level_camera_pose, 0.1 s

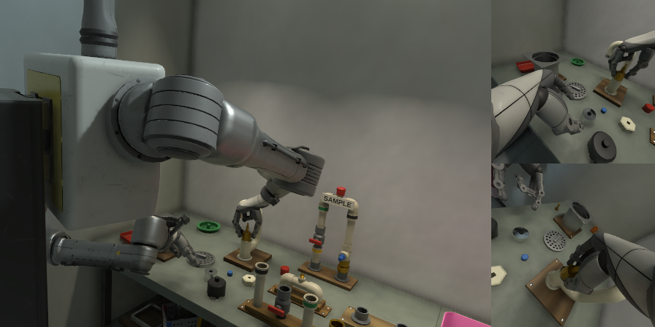R 54 524 1185, 3 100 5, -95 2 31, 26, tips 15 28 134, 26 72 137, 5 69 134, -11 47 60. L -104 543 1024, 63 74 24, 36 0 -93, 33, tips 13 -17 134, 16 -84 135, 6 -47 80, -11 -44 71. Base. Camera 633, 2 23 97, 100 -9 0
R513631546503600505405502531026t500500500i500500500m500500500r500500500 L474636506563574524536500407033t500500500i500500500m500500500r500500500 B500500500

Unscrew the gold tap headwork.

R514631546505600505414501552037t499495499i500506499m500509500r500498505 Lt500501500m500500499r500500499
